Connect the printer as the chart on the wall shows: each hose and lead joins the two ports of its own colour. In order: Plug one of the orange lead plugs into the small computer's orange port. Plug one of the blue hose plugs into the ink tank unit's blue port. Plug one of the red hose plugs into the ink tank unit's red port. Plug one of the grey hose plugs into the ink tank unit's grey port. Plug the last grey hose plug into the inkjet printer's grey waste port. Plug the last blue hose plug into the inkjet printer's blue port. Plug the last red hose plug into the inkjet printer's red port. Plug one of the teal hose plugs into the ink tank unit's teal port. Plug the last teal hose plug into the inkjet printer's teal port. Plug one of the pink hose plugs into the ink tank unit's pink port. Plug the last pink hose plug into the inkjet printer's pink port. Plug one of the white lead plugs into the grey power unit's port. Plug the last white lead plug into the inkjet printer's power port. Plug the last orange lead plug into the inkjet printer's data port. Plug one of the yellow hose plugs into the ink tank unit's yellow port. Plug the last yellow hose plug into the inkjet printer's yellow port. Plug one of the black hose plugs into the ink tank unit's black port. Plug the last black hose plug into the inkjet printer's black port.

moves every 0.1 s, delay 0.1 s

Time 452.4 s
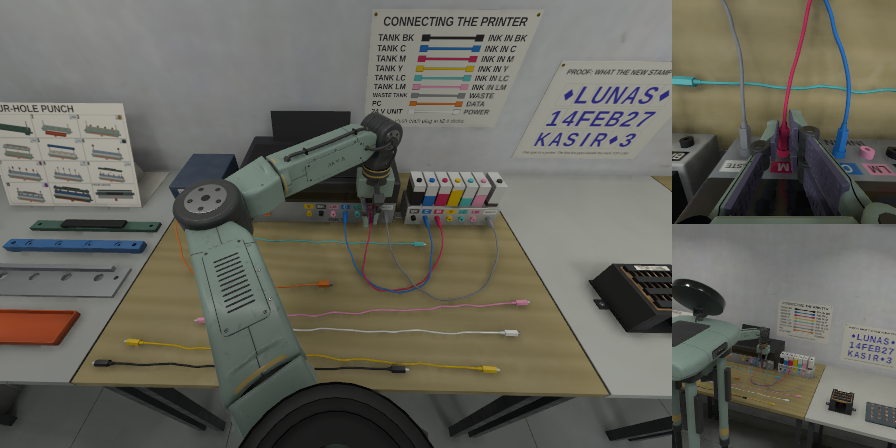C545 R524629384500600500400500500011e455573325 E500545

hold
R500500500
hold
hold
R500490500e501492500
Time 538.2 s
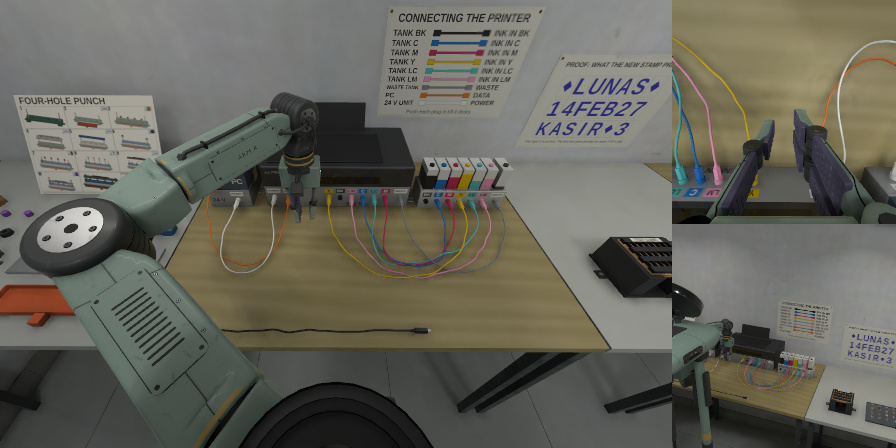C545 R482616376500600500400500500022e431563302 E500545

hold
hold
hold
R502500498500501500528
R510501489500505500500
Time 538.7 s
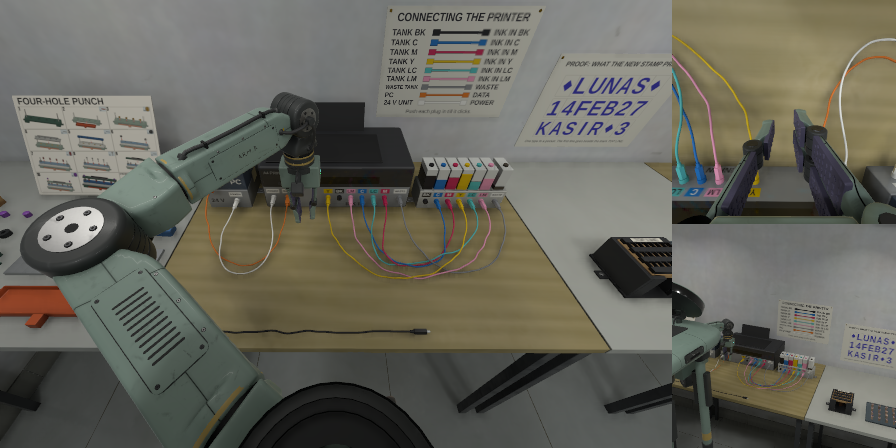C545 R482616376500600500400500500022e431563302 E500545

R520502479500510500500
R530503468500517500500
R537504460500523500500e498500497
R540504457500529500500
R540504457499532500500
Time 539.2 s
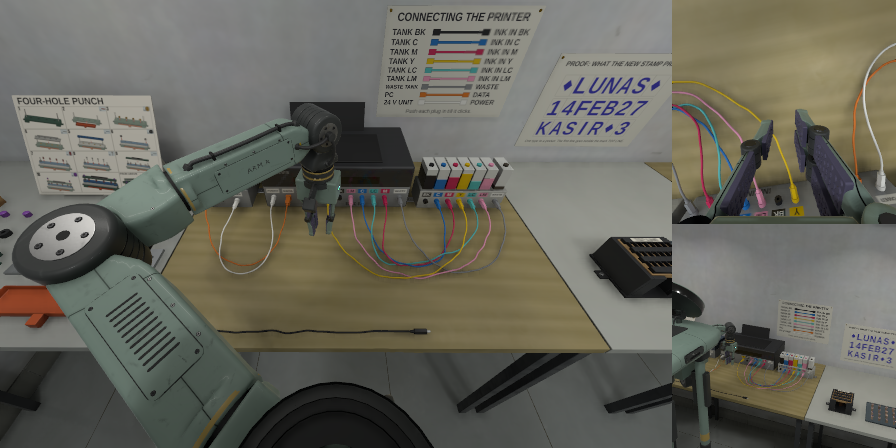C545 R494617362500600501403500524029e429563300 E500545

R540504458499534500500e505503508
R539504459499535499500e508503511
R540504458499535499500e511506515
R539504458499535500500e515506519
R539504458499534500500e520502522
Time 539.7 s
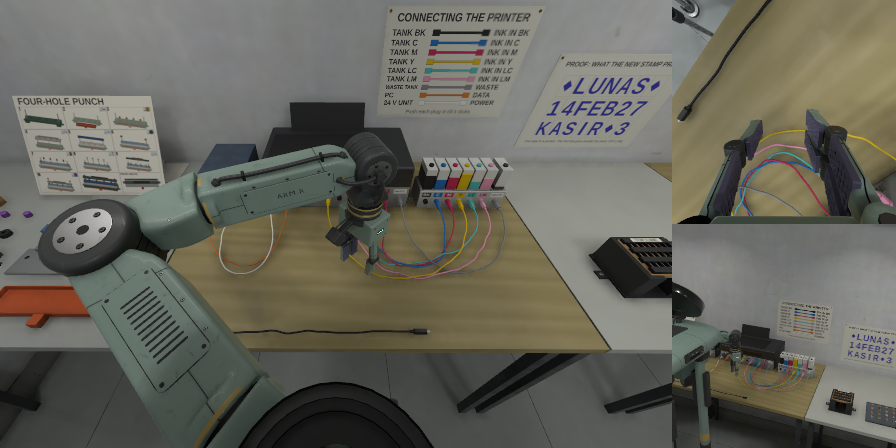C545 R514619342500600501432499573050e433566305 E500545

R540504458499533499500
R540506458499529499500
R539509459499525500500
R529514469499518500500
R518518481499510500500
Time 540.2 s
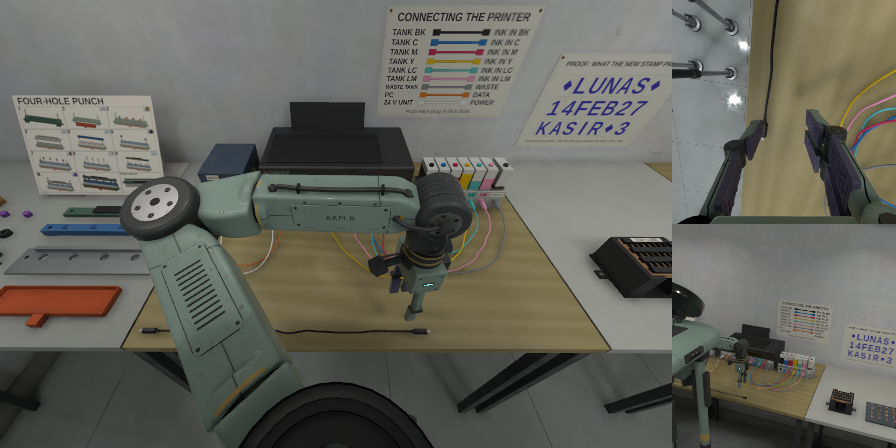C545 R538622317500600501490499599050e448567319 E500545

R509513491499504499500
hold
hold
R499500500500500500500
R500501500500500500467
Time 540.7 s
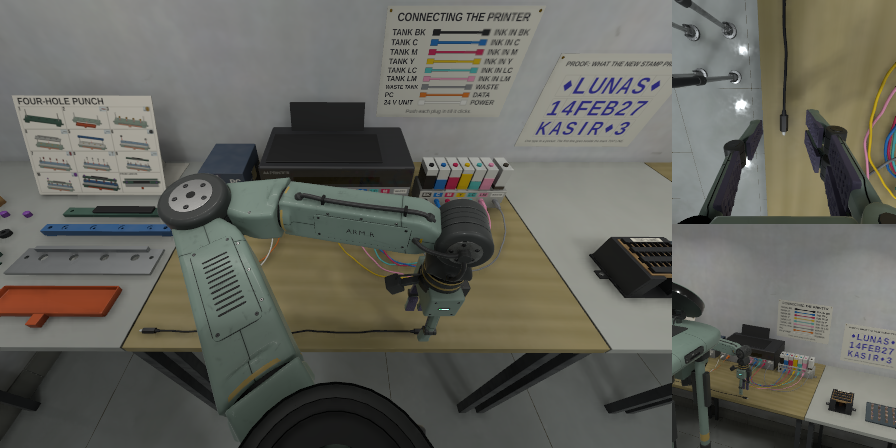C545 R543627311500600500499500600050e453569323 E500545

R500509500e501501500
R501517500500501500500e500504501
R501521500
R500521500
R500517500
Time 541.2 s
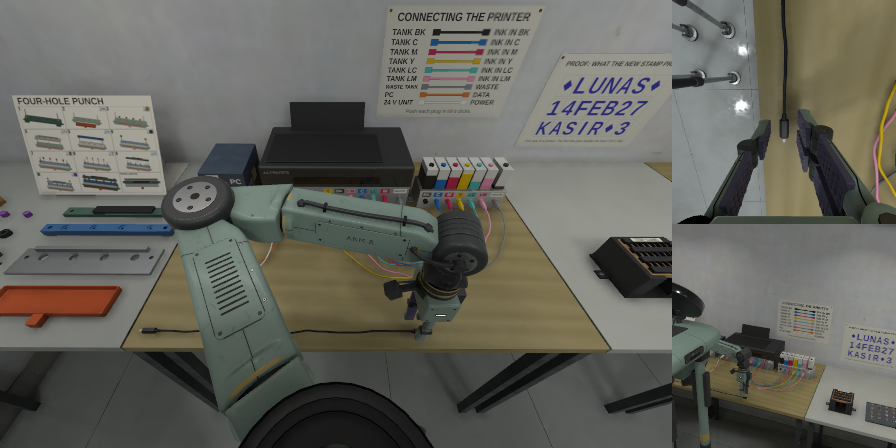C545 R543634311500600500500500600026e453571324 E500545

R500511500
R500506500
hold
hold
R500502500500500500492
R500502500500500500492
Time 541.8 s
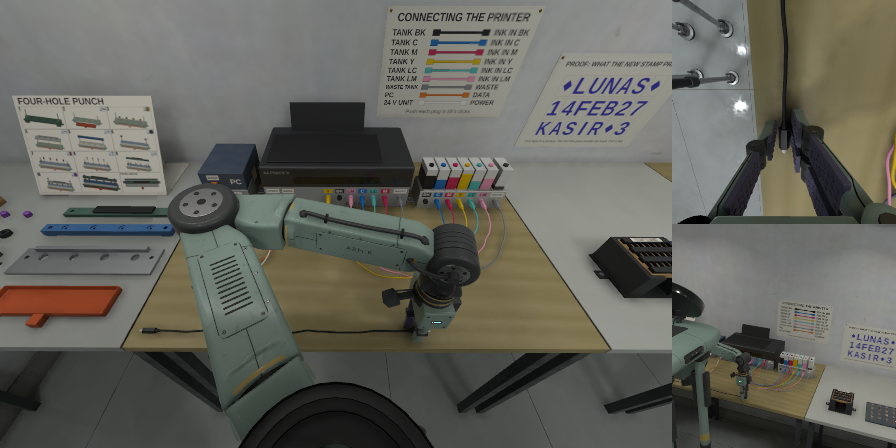C545 R543639311500600500500500600017e453574324 E500545

R500502500500500500492
R500502501500500500486
hold
hold
hold
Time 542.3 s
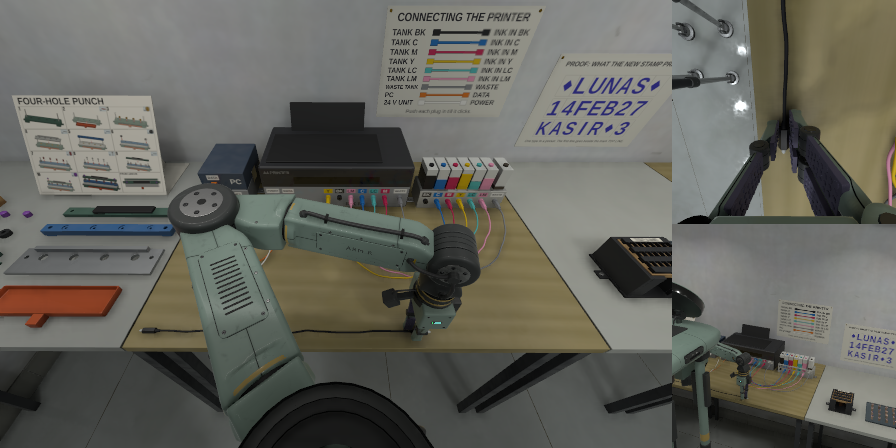C545 R543639311500600500501500600012e453574324 E500545

hold
hold
hold
R500486502500498500500
R502470506500495500500
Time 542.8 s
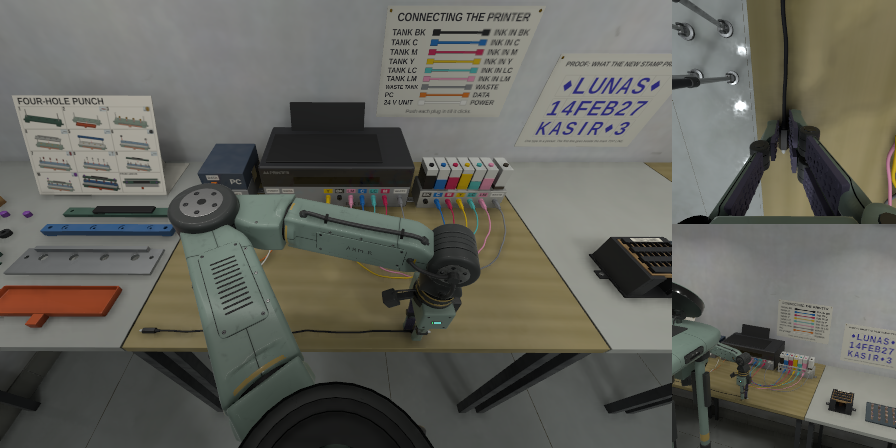C545 R543639311500600500501500600011e453574324 E500545

R506462520500486500500e504478500
R512464536500477500500e510478503
R517477549499471500500e514483506
R519492556500467500500
R519498558501464500500
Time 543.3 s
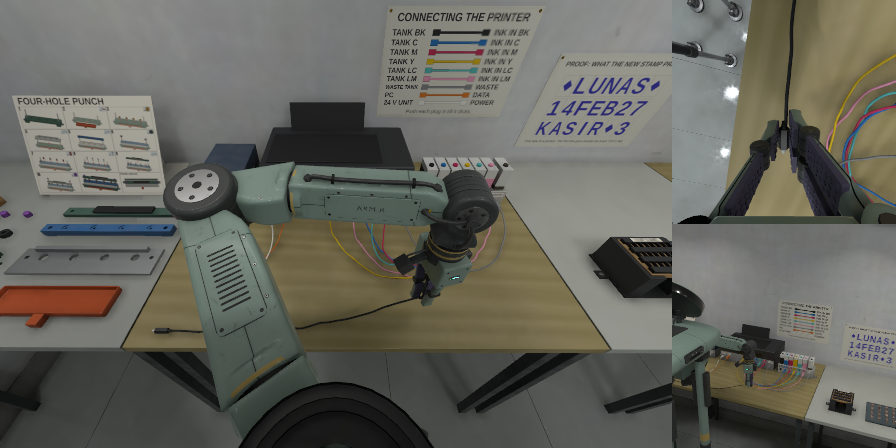C545 R547623325500600499470501595011e457565325 E500545

R518499555501464500500
R517500555501463500500e525495510
R518500556501462500500e528494510
R519500557502464500500e530497510
R520500560502464500500e536500511
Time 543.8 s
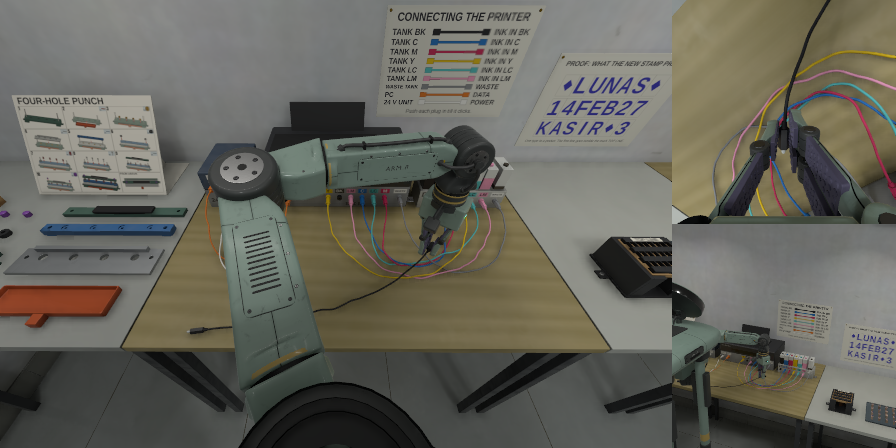C545 R557622356500600498416501554011e471563331 E500545

R520501559501468500500e539502510
R519503560501472500500e543505509
R516512556502482500500e542510507
R513520550502490500500e540515505
R508523535
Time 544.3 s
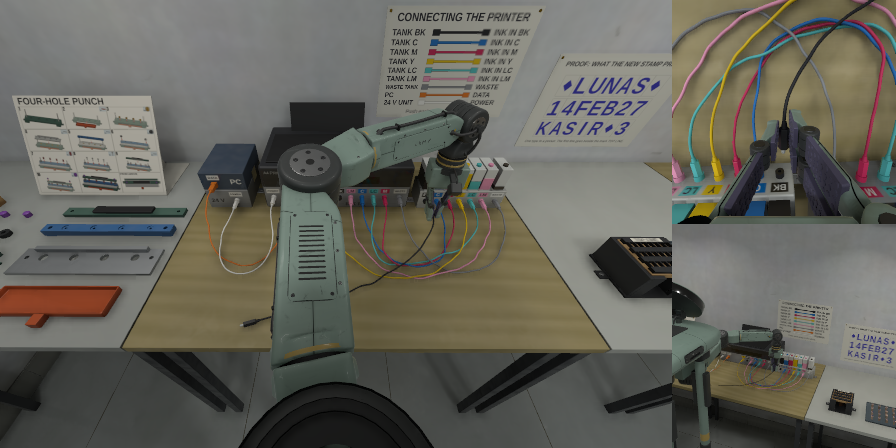C545 R567624388500600498400500503011e494565337 E500545

R503520519
R500512508
hold
R500501500
hold
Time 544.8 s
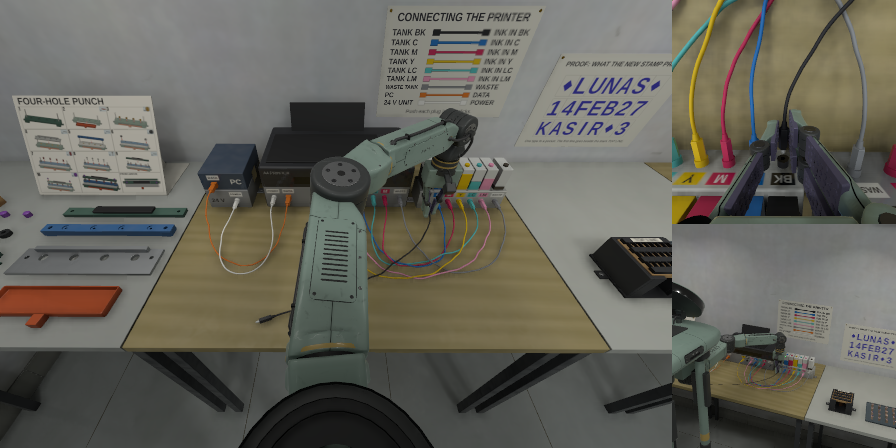C545 R569632398500600500400500500011e502571338 E500545

hold
R500500500
hold
R500500501
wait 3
R501499502500498500500
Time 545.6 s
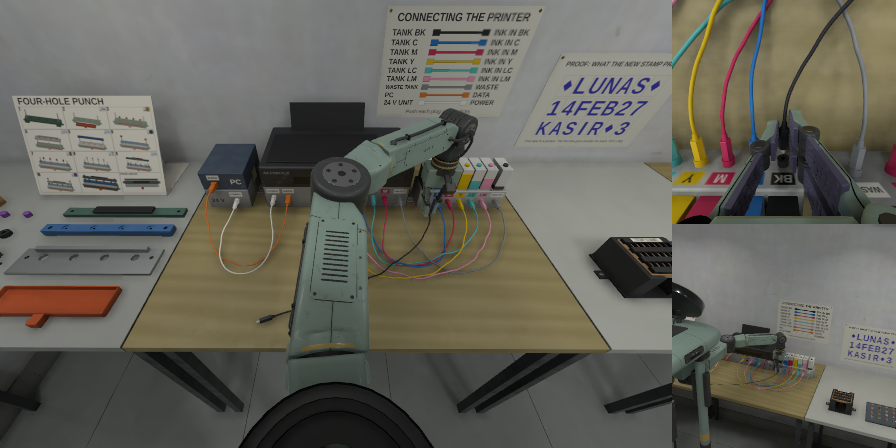C545 R569633398500600500400500500011e502571338 E500545

R501499504500497500500
R501499505
R501500506501499500500
R501500506
R500500508
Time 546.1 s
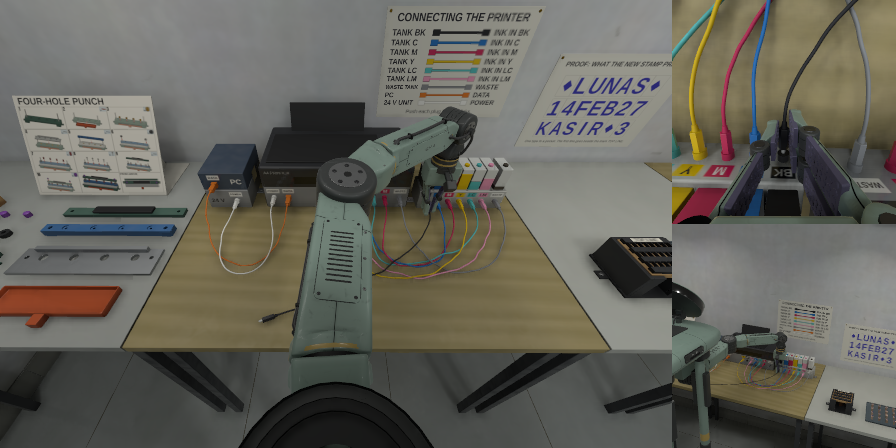C545 R569632400500600499400500497011e505571338 E500545

R500500509
R500500510
R500500509
hold
R500500502
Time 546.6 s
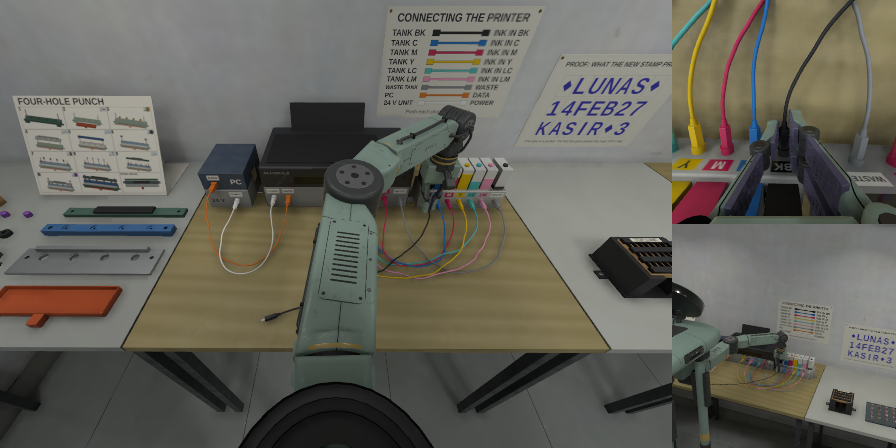C545 R570632402499600499400499497011e508572338 E500545

R500500500
R500500499
hold
hold
R500500500
R500500501499500500511
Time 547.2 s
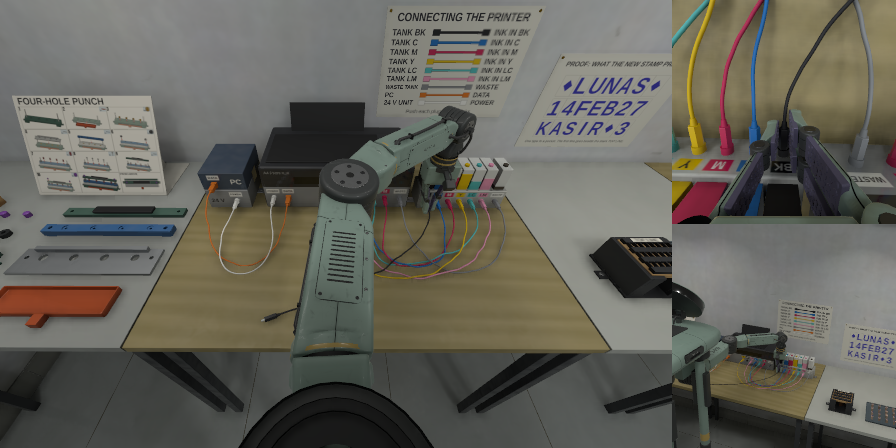C545 R569632402500600501400500497011e506572337 E500545

hold
hold
hold
hold
hold
R500489500
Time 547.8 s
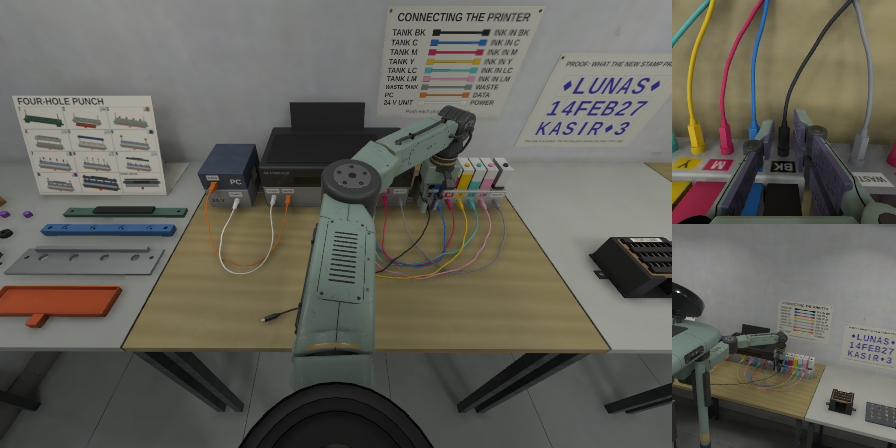C545 R569632402500600500400500497022e507572338 E500545

R498478498500500500528e496487498
R488474485500498500500e475481498
R475477470500495500500e451481497
R461486462500489500500e436485493
R453495460500482500500e432489487
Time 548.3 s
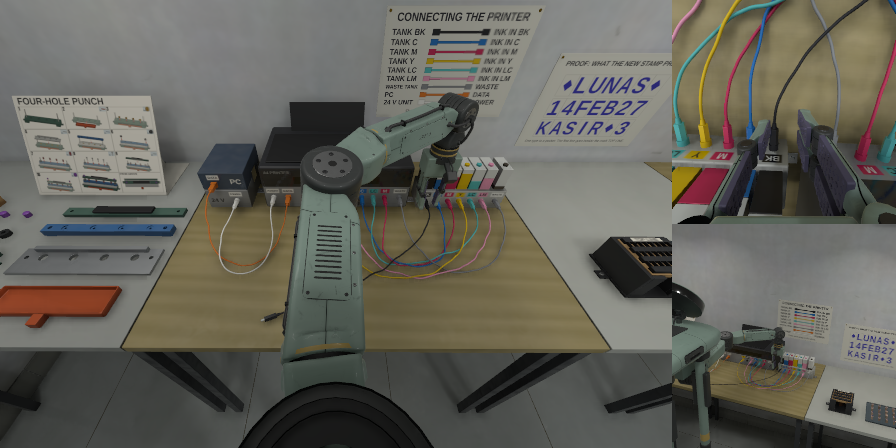C545 R566624398500600500400500495032e495565337 E500545

R447500459499476500500e432490481
R447500459498472499500e437492477
R447500459498469500500e441491472
R448501460498467500500e446489468
R448501460498465500500
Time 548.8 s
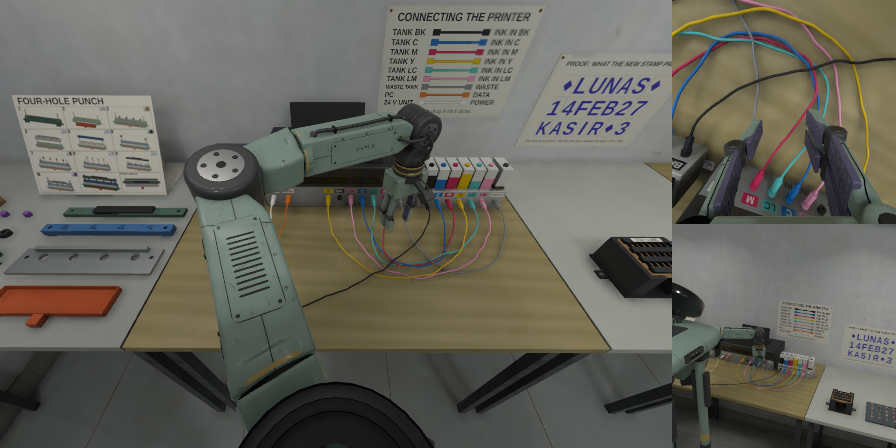C545 R540621376501600501410501456050e460559325 E500545

R447500460499464500500
R448500460499464500500
R448501459499464500500e458487449
R447500459499464500500e462486444
R448500460498466500500e467490442
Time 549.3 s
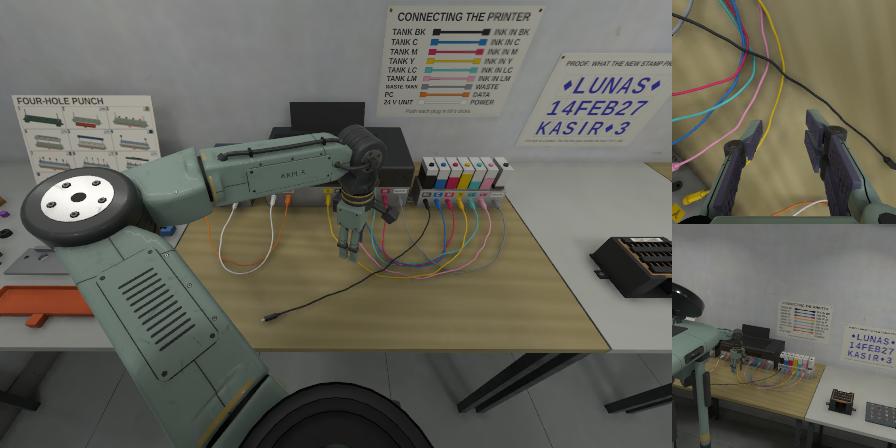C545 R509622352500600501463501407050e433553301 E500545

R448501460498467500500e470492437
R447501460499469500500e474494431
R448501460499473500500
R450504462499477500500
R461511471499483501500
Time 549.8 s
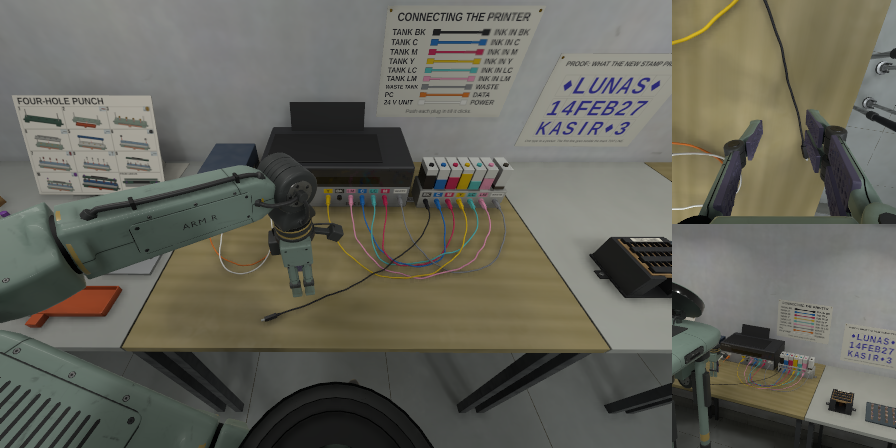C545 R481622330501600501521501402050e418549265 E500545

R473518479499489501500
R487513490499495500500
hold
hold
R500500501500500501500
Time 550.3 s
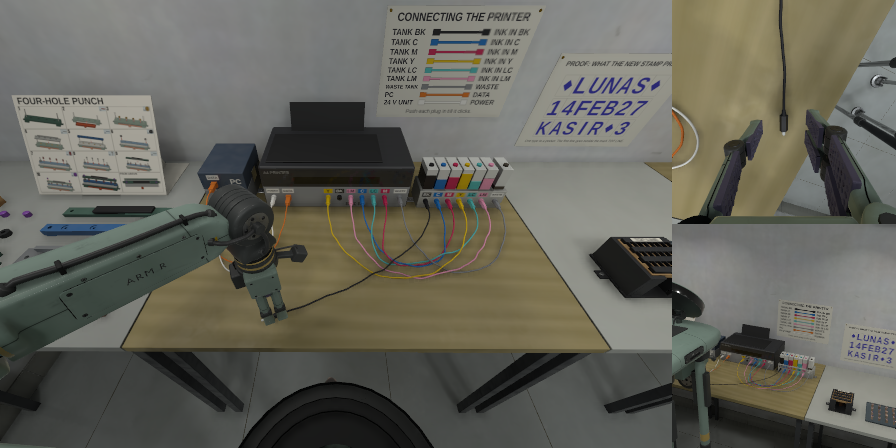C545 R468627320501600500538500407050e415553248 E500545

R500500500
hold
R500501500500500500467
R499509500
R499517500e499505503
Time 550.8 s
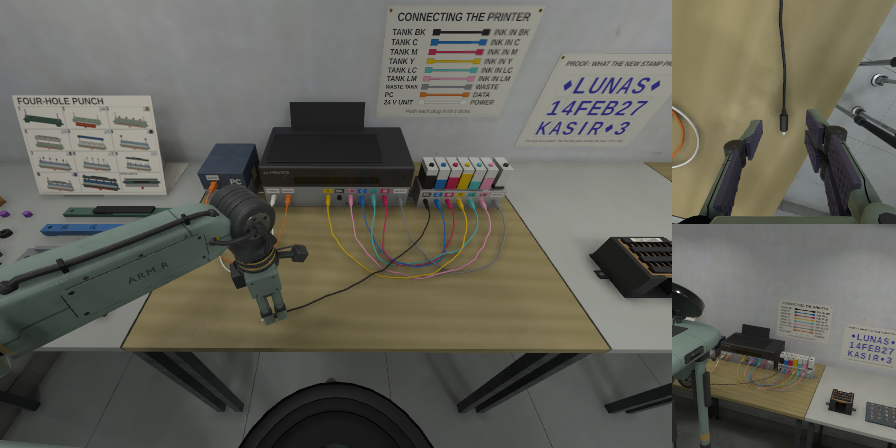C545 R468627320500600500538500407050e415552248 E500545

R500522500e498506504
R500522500
R500517500
R500511499
R500506499
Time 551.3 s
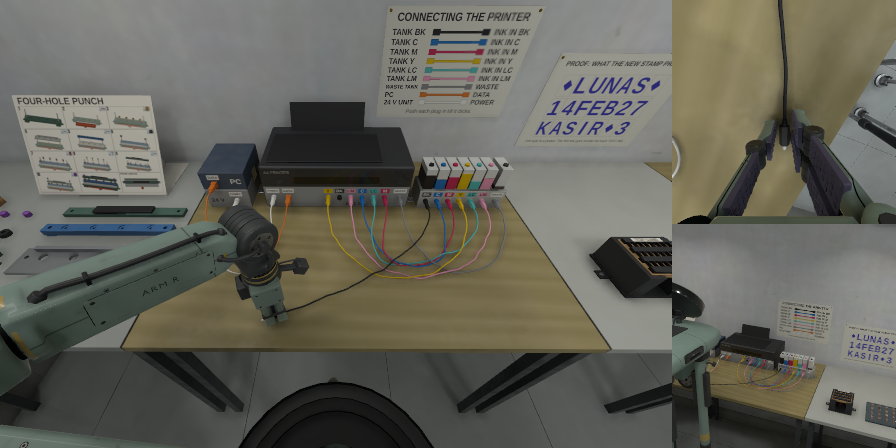C545 R468638320500600500538500407017e414556250 E500545

hold
R500502500500500500492
R500502500500500500492
R500502500500500500492
R500502500500500500485
